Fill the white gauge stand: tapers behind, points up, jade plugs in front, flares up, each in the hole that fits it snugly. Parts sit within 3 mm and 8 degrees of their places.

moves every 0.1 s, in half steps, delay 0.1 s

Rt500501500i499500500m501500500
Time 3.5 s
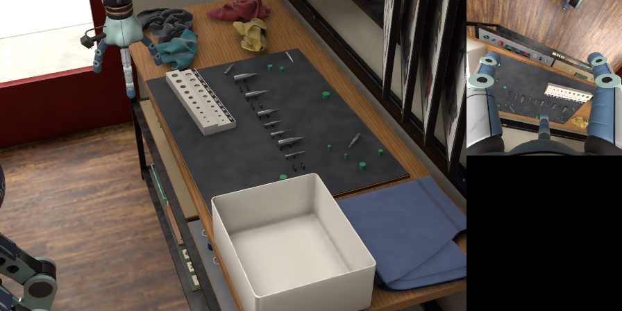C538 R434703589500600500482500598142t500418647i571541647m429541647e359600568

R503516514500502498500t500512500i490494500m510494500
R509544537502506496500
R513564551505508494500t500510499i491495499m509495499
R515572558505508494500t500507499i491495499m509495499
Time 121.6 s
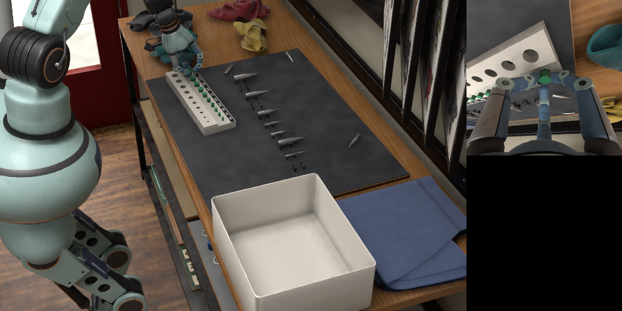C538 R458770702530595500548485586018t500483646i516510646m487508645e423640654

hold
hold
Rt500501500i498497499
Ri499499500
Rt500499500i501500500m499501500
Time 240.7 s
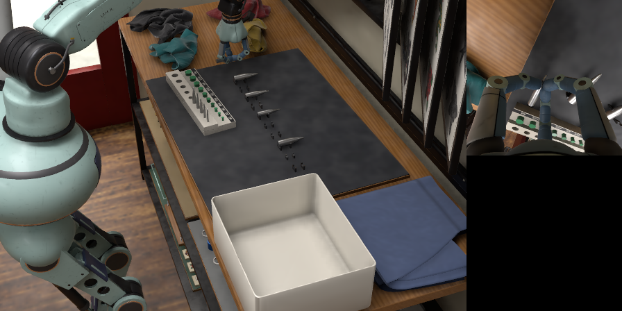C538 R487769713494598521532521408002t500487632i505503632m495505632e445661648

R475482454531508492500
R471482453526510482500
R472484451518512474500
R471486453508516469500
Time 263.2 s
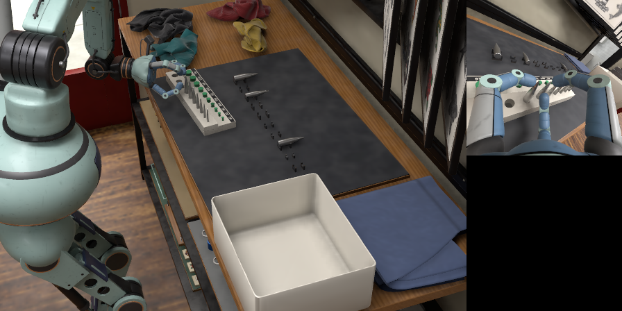C538 R454756673598512484484500401030t500477633i520511632m480512632e402664672

R484476489501484525500
R491478489502484532500
R497480489501484534500
R503484490501486534500
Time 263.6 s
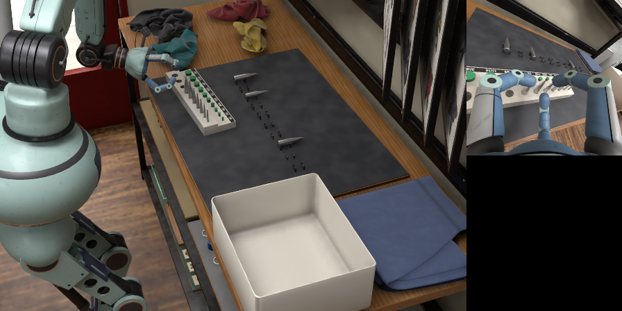C538 R452752670594535497497499400030t500477633i520511632m480512632e402646665

R506486491501486535500
R510486492501486535500
R512488493500486537500
R516490496500486537500
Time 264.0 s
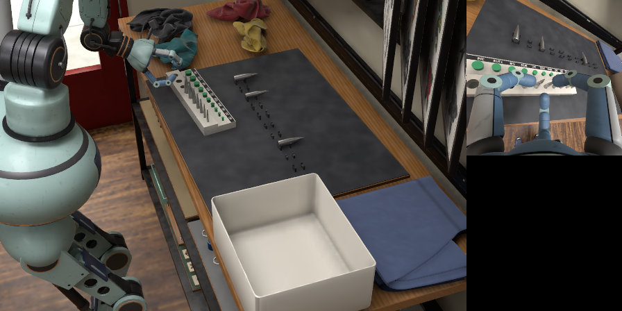C538 R454750669581559506508500400030t500477633i520511632m480512632e408630652

R521492498501486535500
R526496497501486535500
R530498498503484536500
R534500497503484536500
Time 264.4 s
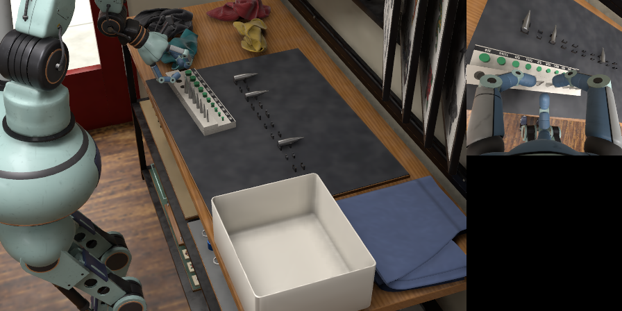C538 R459750669564576514518503402030t500477633i520511632m480512632e416619637

R538502498503484536500
R543504501505484536500
R549508503507484535500
R553512504508482533500
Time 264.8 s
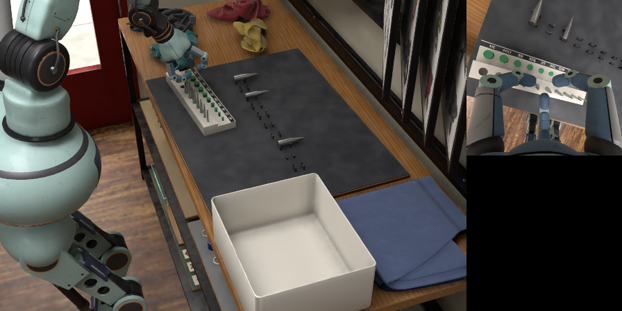C538 R469752670537590524529513405030t500477633i520511632m480512632e425616625

R559516506508482533500
R562518509509482534500
R567522512509482534500
R572526516506482531500
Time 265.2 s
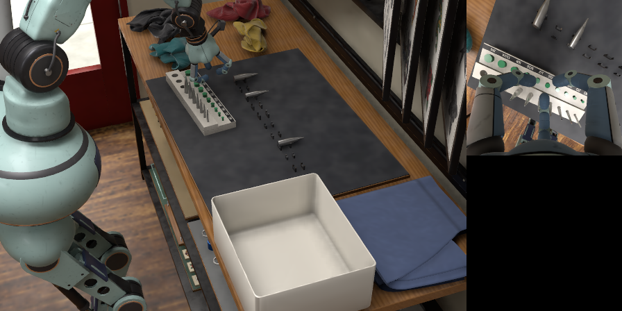C538 R480756671513594532536525410030t500477633i520511632m480512632e438623621

R575530514496484528500
R574532516484486522500
R570534517474490513500
R564532517468492504500
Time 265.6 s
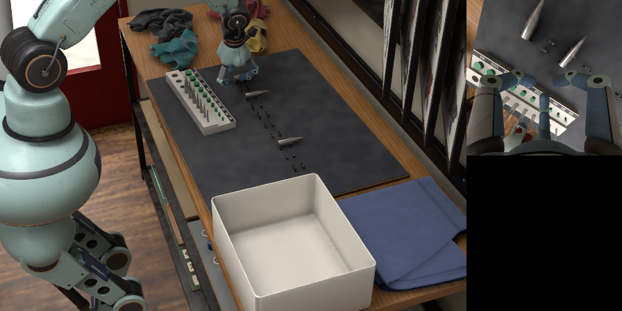C538 R495763674494597521541522411030t500477633i520511632m480512632e451639626

R555530517468492495500
R547526517472494490500
R534522513480498490500
R514514508491498494500
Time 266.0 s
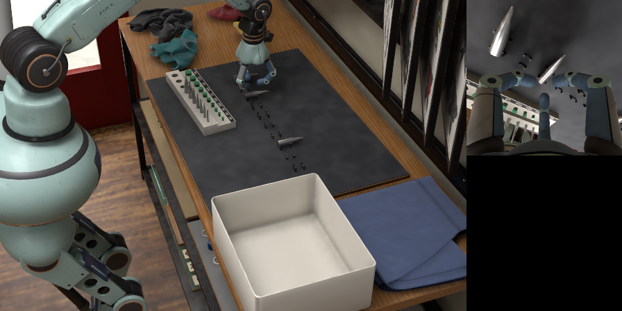C538 R506769677497600500545501411030t500477633i520511632m480512632e454653633

R503508503
R499502502501500498500
hold
hold
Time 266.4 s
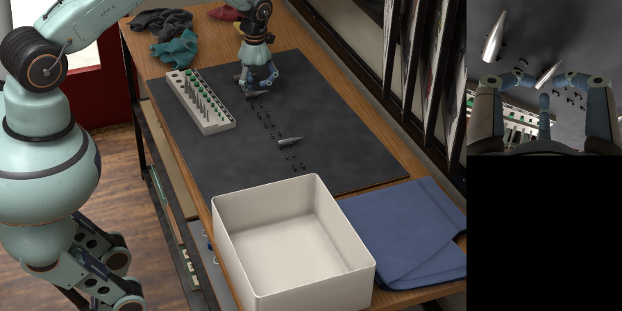C538 R506770677498600500545500411030t500477633i520511632m480512632e454654634

R500500500
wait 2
R516506496500502500500
R531512492
R531518492500502500500
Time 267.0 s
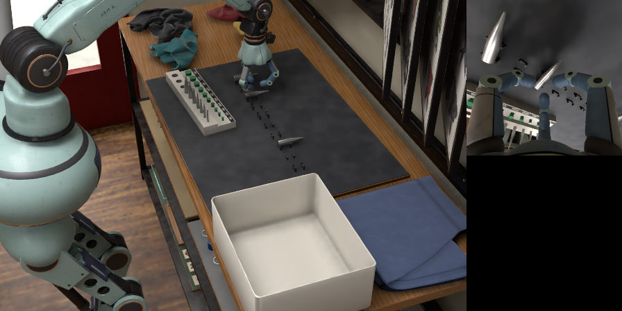C538 R509771677498600500544500410030t500477633i520511632m480512632e456657634

R518522496
R509524498
R504524499
R500516500
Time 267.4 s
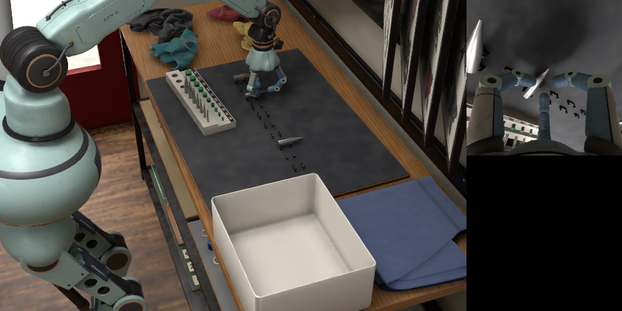C538 R513776676498600500544500410030t500477633i520511632m480512632e458662634

R500510500
R500504500
hold
Rt500505500i496498500m504498500
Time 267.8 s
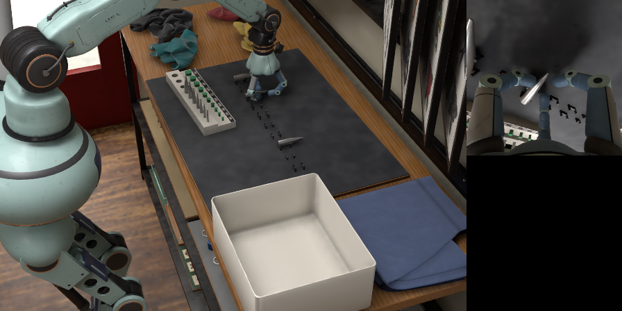C538 R513778676498600500544500410030t500477633i520511632m480512632e458663634

hold
Ri496498500m504498500
Rt500499500i496497500m504497500
Ri496497500m504497500
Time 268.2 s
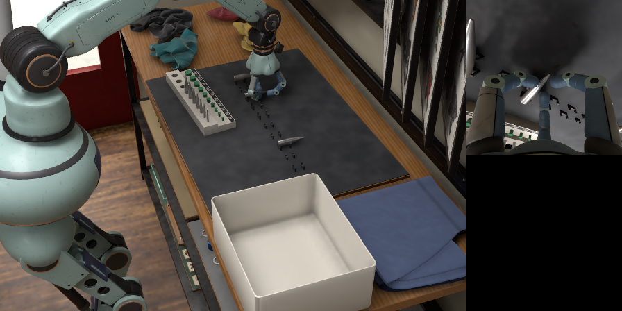C538 R513777676498600500544500410021t500481633i515509633m484509632e458663634

Ri496497500m504497500
Ri496498500m504498500
Ri496498500m504498500
Ri495498500m504498500
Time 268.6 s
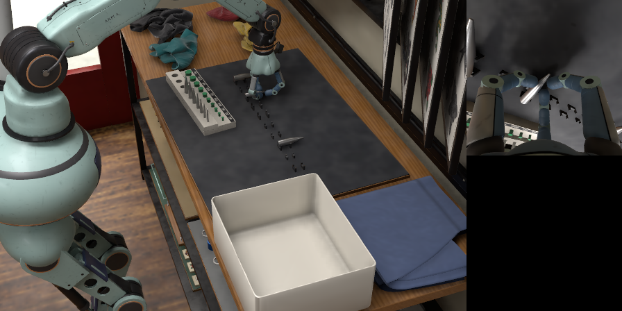C538 R513777676498600500544500410015t500480633i511506633m489507632e458663634

Ri495498500m504498500
Ri496497500m504498500
Ri496497500m504497500
Rt500502499i499499499m501500499
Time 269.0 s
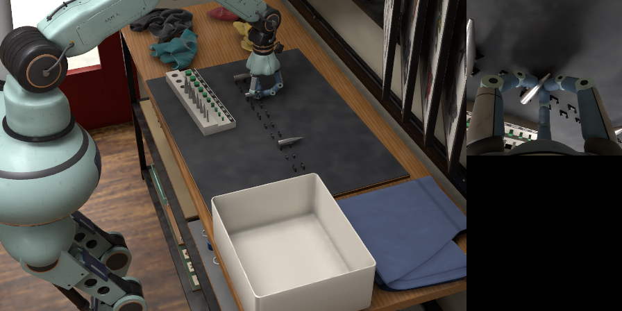C538 R513777676498600500544500410008t500480633i507504633m493504633e458663634

Rt500508496i492496493m508496493
Rt500510495i489495490m510495491
Rt500508496i491495493m508495493
Rt500509496i490494493m509494494
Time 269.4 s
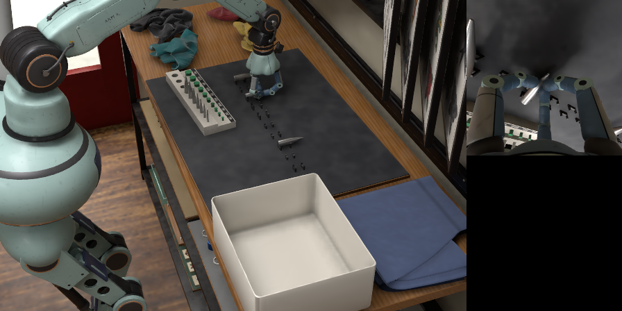C538 R513778676498600500544500410005t500482632i505503632m494504632e458663634

Rt500509495i490494492m509494493
Ri489494491m510494492
Rt500510494i489493490m511493491
Ri488493489m511493490
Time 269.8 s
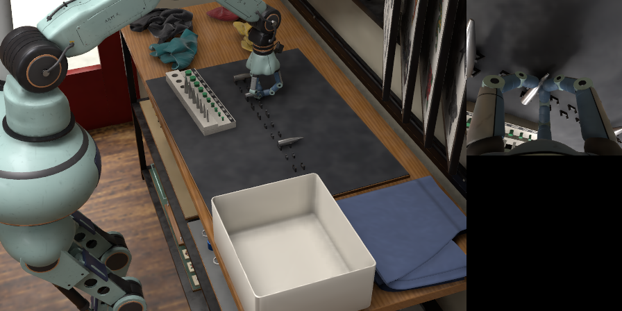C538 R513777676498600500544500410005t500482633i505503632m494504632e458663634

Rt500511494i487493489m512493490
Rt500511493i487492488m512492489
Rt500512492i486492487m513492488
hold
Rt500513492i485491486m514491487
Rt500513491m515491486
Rt500514491i484491485
Ri483490484m516490485
R499498502t500515490i483490483m516490484
R497494503i482490483m517490484
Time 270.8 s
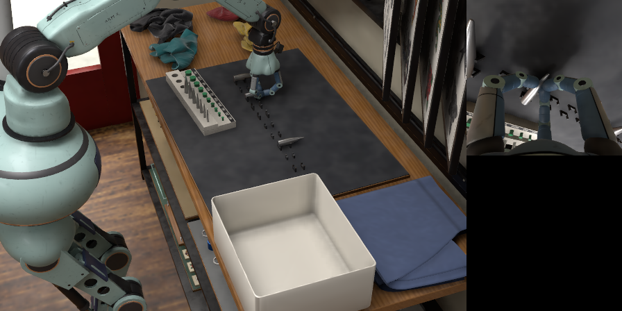C538 R512777676498600500544500410004t500482633i505503632m494504632e458663634

R495480503502500501500t500515489i482489482m517489483
R494464500506500500500t500516489i481489481m518489482
R486452498515500498500
R477444500524502496500
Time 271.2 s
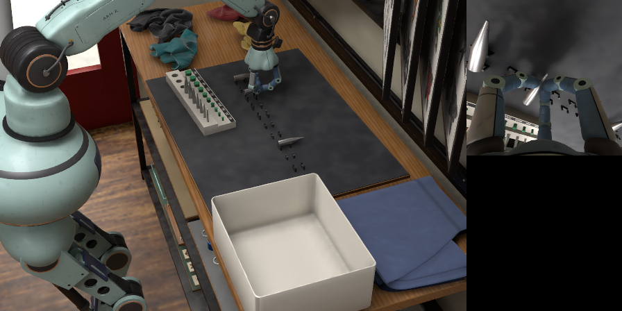C538 R510769677500600508543507410004t500483633i505503632m495504632e456655632

R467442499529502493500
R460442502530502488500
R456444501526504480500
R452448499521506475500
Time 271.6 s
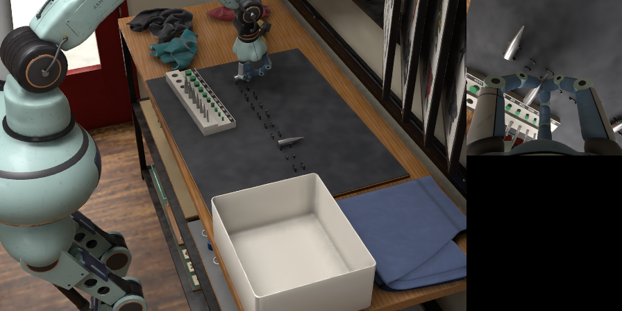C538 R503758677510596526543520412004t500483633i505503632m495504632e448635625

R450454501516508471500
R449460503510510470500
R447464504507512469500
R447468504507512467500
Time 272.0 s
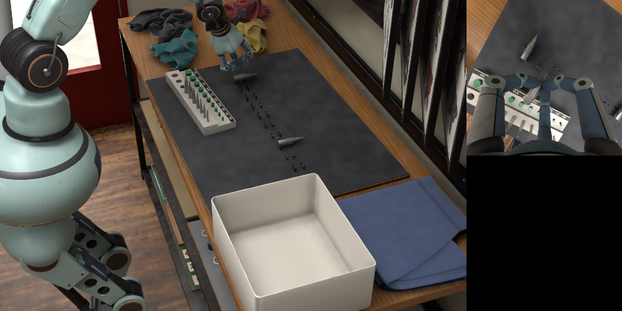C538 R491747678537587534540517410004t500483633i505503632m495504632e436621623

R448474502507512467500
R448480502505512466500
R448484502503514466500
R447490504503514466500
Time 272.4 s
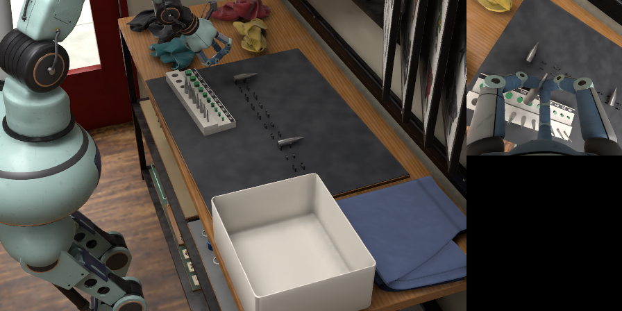C538 R480742678561572532535512407004t500483633i505503632m495504632e426617627

R449496505503514468500
R453500506501516467500
R455504504499516466500
R455508504499516466500
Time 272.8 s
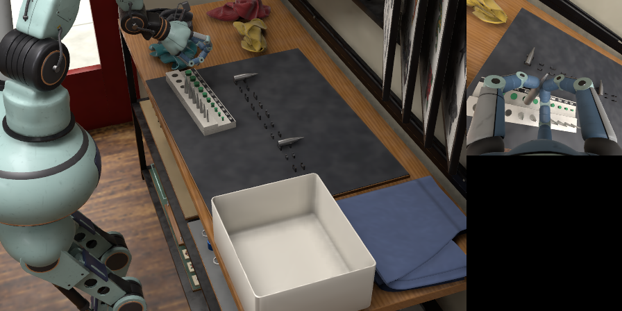C538 R470742679580555525527504404004t500483633i505503632m495504632e419623639

R457512505501518465500
R462516504501518465500
R465520505501516467500
R465522505501516467500
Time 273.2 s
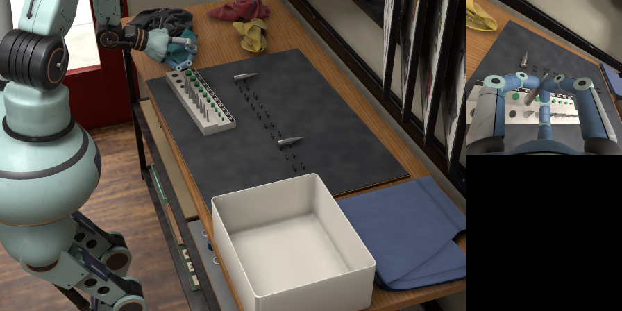C538 R463745680592535515516500401004t500483633i505503632m495504632e411637656

R468526504501516465500
R470532504499514465500
R474534503500514469500
R479536502501514473500
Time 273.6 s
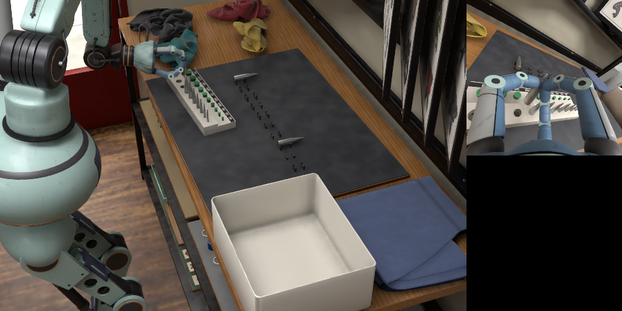C538 R457750680599511504505498400004t500483633i505503632m495504632e403657669

R487526501500508484500
R496514499
hold
R500502500
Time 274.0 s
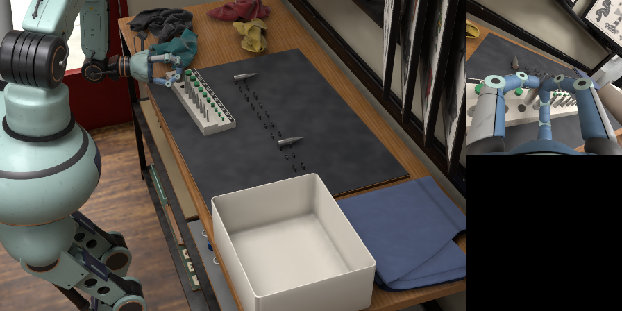C538 R455754680600504501501498400004t500483633i505503632m495504632e401665672

hold
hold
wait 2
R500504500
R499508502501500502500
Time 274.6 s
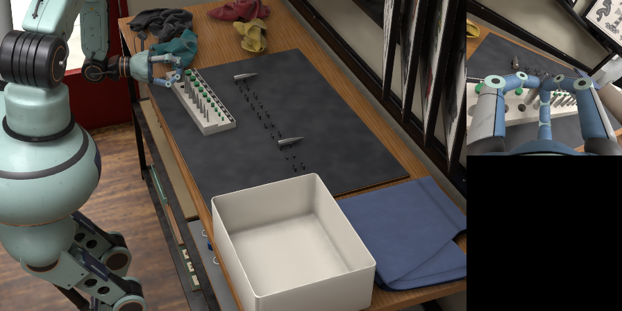C538 R455755680600504501501498400004t500483633i505503632m495504632e401666672

R499510502
R498510501501500504500
R498512501503500505500
R498512501
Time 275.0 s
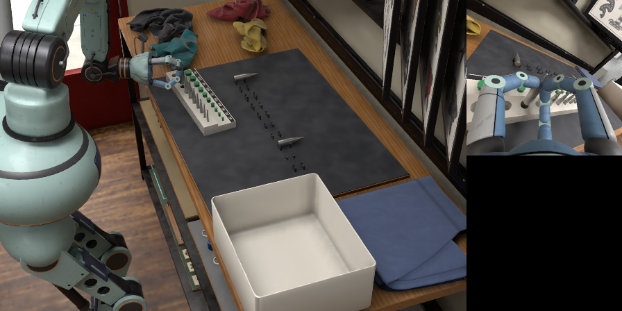C538 R454757680600507501501500400004t500483633i505503632m495504632e401667673

R500510500501500502500
R502508499
R502506499
R502506499
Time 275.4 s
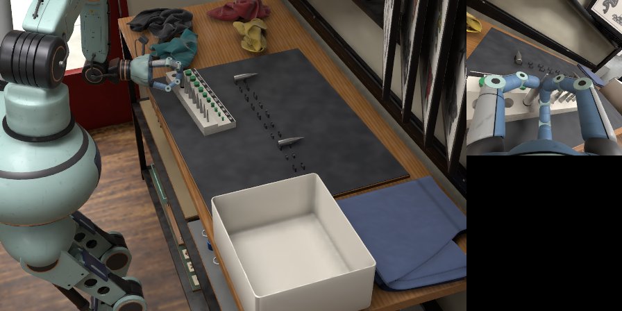C538 R455759680600508501501500400004t500483633i505503632m495504632e401668673

R502506499
R502506501
R500508500
R500508500
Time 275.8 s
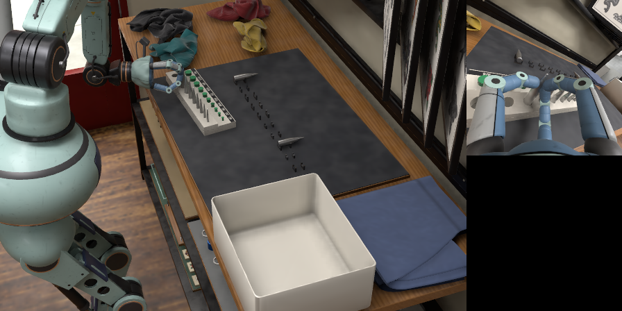C538 R455760680600508501501500400004t500483633i505503632m495504632e402669673

R500508500
R500508500
R500508500
hold
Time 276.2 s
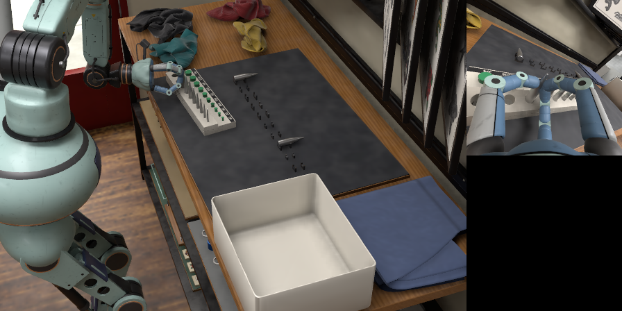C538 R455762680600508501501500400004t500483633i505503632m495504632e402671673

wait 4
Rt500510494i488493490m512492490
Rt500502499i497499499m502498499
Rt500498500i501501500m499501500
Rt500496500i503502500m497502500
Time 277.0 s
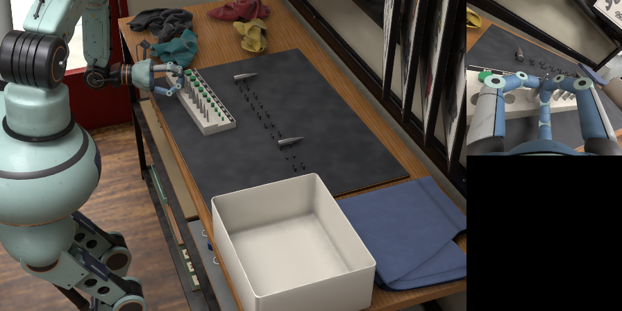C538 R455762680600508501501500400005t500483633i506503633m494505633e402671673

Rt500492499i509506499m491505499
Rt500490501i514508500m487507500
Rt500494500i512507500
Rt500501500m493503501
